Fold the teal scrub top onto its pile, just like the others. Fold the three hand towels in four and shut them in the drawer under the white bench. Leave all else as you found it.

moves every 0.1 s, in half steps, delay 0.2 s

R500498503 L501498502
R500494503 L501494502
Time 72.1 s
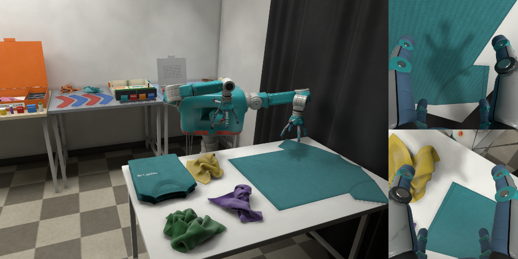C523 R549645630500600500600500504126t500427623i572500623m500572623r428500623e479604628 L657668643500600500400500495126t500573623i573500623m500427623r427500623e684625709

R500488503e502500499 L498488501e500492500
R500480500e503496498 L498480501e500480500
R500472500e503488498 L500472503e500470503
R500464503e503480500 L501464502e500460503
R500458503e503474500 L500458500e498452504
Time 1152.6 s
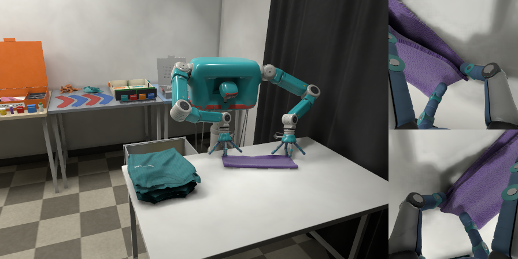C523 R553696630507594468501467405032t500477623i595500610m500522623r407500612e487625618 L649696631501595468498532595032t500523623i595500610m500477623r404500608e693619699

R499498528517500505500 L499498528517500501500
R501498529517500505500 L501498529515500500500e504484491
R501496529515500505500 L501496529515500500500e504484491
R500492526516500503500 L500492524515500500500e501490492
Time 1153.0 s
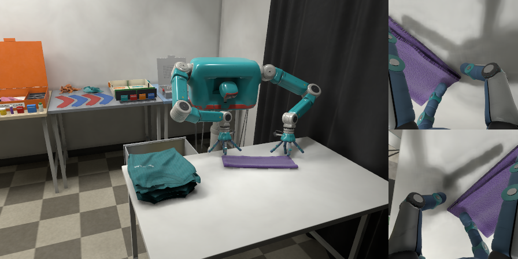C523 R553696636504598480502479402032t500477623i595500610m500522623r407500612e487626618 L649696638500598480498520598032t500523623i595500610m500477623r404500608e694616698

R498486521515500505500 L500486520518500499500e501494492
R496478514514500504500 L499478513513500499500e502490490
R496474509510500502500 L499472506509500500500
R494472504506500502500 L500474504506500501500
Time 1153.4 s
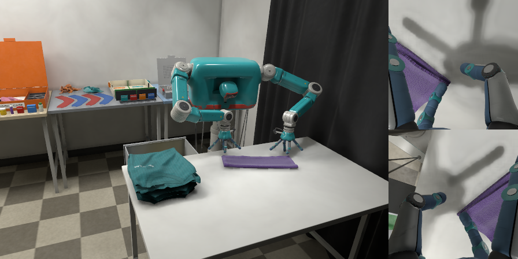C523 R552694641501600491502491400032t500477623i595500610m500522623r407500612e487626618 L649693642500600491498509600032t500523623i595500610m500477623r404500608e695614696

R494474499504500502500 L499476502506500501500
R496480498504500502500e499484493 L499480502
R498486499 L500484500
hold
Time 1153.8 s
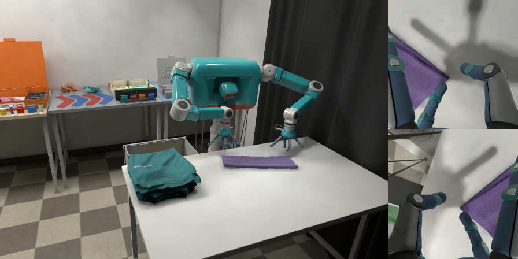C523 R551689641500600494502494400032t500477623i595500610m500522623r407500612e486623616 L649689643500600495498505600032t500523623i595500610m500477623r404500608e695611695

R499496502
hold
hold
R494492498500498500500t500498500m500503500 L501494498500504500500t500503500m500497500
R485484494500496500500t500491500m500509500 L500490496500510500500t500509500m500491500
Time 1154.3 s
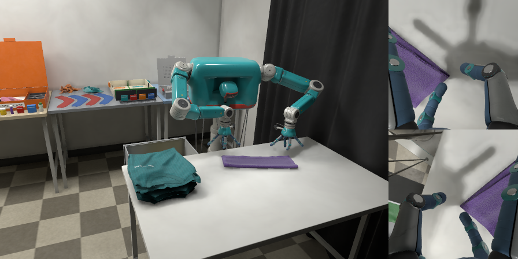C523 R551688641500600495502495400032t500477623i595500610m500522623r407500612e486622616 L649688642500600495498505600032t500523623i595500610m500477623r404500608e695610695

R476474490500494500500m500509500 L500486491501514498500
R469466486500492500500 L498484488501518498500
R463460484500490500500 L500480485500524500500
R457456483500488500500 L501478483502526501500
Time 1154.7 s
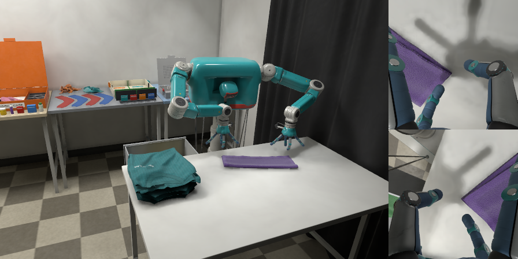C523 R547683639500600495506495400048t500469623i595500610m500530623r407500612e481619614 L649686640500600495508505600048t500531623i595500610m500470623r404500608e695609693

R453456482500486500500 L500478480501528498500
R453458482500486500500 L499480482501528498500
R452458481500488500500 L499480482501528498500
R450458480500488500500 L499482482501528498500
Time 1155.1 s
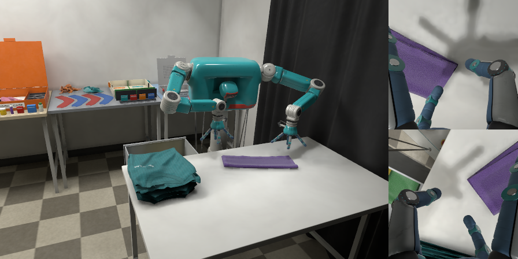C523 R537675634501600495516494401050t500468623i595500610m500532623r407500612e470610612 L649682636500600496528504596049t500531623i595500610m500468623r404500608e695607690

R450462480500486500500 L499488482501530498500
R450464480500486500500t500496500m500504500 L499492482500530500500t500504500m500496500
R449466482502484501500t500495500m500505500e441452511 L500494480500530500500t500505500m500495500
R449468482502484501500 L499496482499532502500
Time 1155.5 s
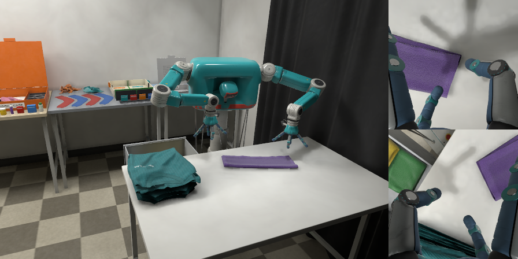C523 R526666630502600495526494404051t500468623i595500610m500532623r407500612e457601613 L649679632500600497548503588051t500532623i595500610m500468623r404500608e694606686

R449470482502484501500 L499496482499532502500
R448472484501482503500 L500498485499532502500
R448472484501482503500 L498498484499532502500
R448472484502482501500 L499498482499532502500
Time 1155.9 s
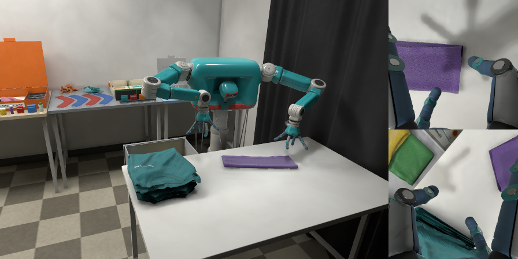C523 R515660626501600496538496408059t500464623i595500610m500536623r407500611e445592617 L649679628498600497568503574059t500536623i595500610m500464623r404500608e694606684

R447474486502482501500 L499498482499534502500
R447476486502482501500 L498500484499534502500
R447476488501482503500 L500500485499532502500
R445476487501484503500 L500500485499532502500
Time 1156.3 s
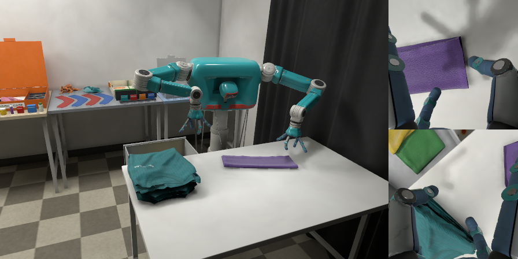C523 R504655623501600498550497414060t500464623i595500610m500537623r407500611e434584625 L648679624496600497584505555059t500536623i595500610m500464623r404500608e693606681

R445478487500484500500 L498500484498532504500
R445480487500482500500 L498502484498534504500
R444482489502482501500 L498502484499534502500
R446482489502482501500 L500502485499532502500
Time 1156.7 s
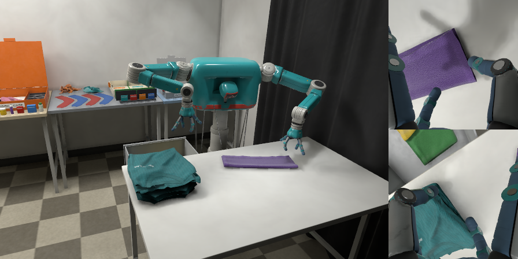C523 R492651620501600498561498421060t500464623i595500610m500537623r407500611e424578635 L648680621493600498594507533059t500536623i595500610m500464623r404500608e692606679

R449486491501484503500 L500502485499528502500
R456488492501486503500 L499502487499524502500
R466492494502490501500 L500502491499520502500
R477494497500494500500 L500502496500514500500
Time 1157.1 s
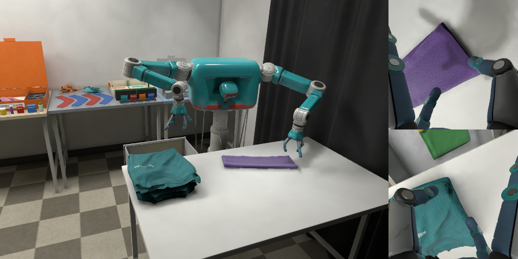C523 R480648617500600500571500429060t500464623i595500610m500537623r407500611e418573644 L648681617491600500599509510059t500536623i595500610m500464623r404500608e690607676

R489496500
R497496501500498500500 L500498500500502500500
hold
hold
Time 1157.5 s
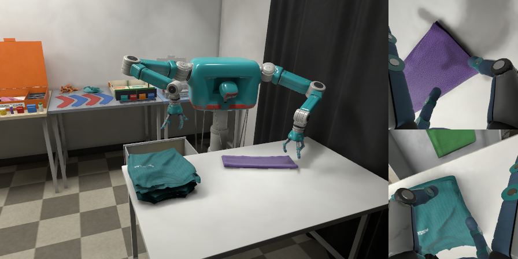C523 R478647617500600500572500431060t500464623i595500610m500537623r407500611e416572647 L648682616491600500599509505059t500536623i595500610m500464623r404500608e690608675

L499508502
L498520504
L500528504
L501526503
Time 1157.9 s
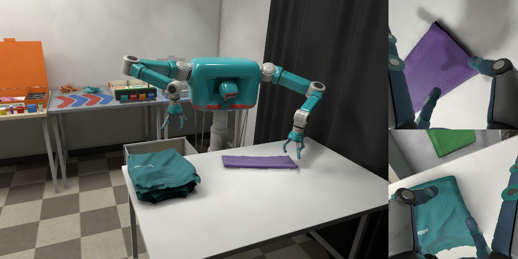C523 R478647617500600500572500431060t500464623i595500610m500537623r407500611e417572647 L648684617491600500599509505059t500536623i595500610m500464623r404500608e689609675

L501524503
L499524502
L498526504
L498526504
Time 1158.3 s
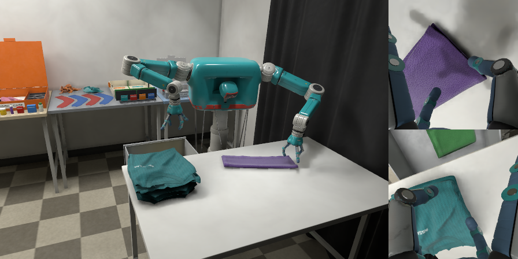C523 R478647617500600500572500431060t500464623i595500610m500537623r407500611e417572647 L648691617491600500599509505059t500536623i595500610m500464623r404500608e688612675

L499524502
L500524500
L499526502
L501524503
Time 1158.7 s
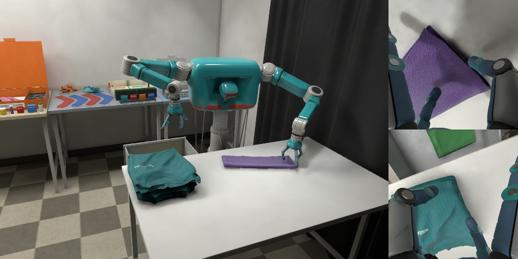C523 R478647617500600500572500431060t500464623i595500610m500537623r407500611e417572647 L648696617491600500599509505059t500536623i595500610m500464623r404500608e687615675

L499514502
hold
Lt500498500i501500499m500503499
Lt500492498i499500500m500512497r502500501
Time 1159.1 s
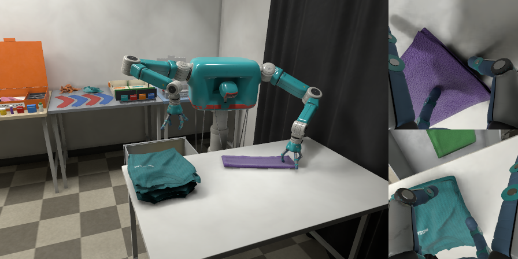C523 R478647617500600500572500431060t500464623i595500610m500537623r407500611e417572647 L648699617492600500600508505059t500536623i595500610m500464623r404500608e686617674

R500498500 Lt500484496i497500502m500523493r504500504
L499502502t500480494i495500504m500528490r505500504
Lt500490498i494500505m500515496r505500504
L502498501t500500501i495500504m500500502r505500504
Lt500503503i498500502m500494505r504500503
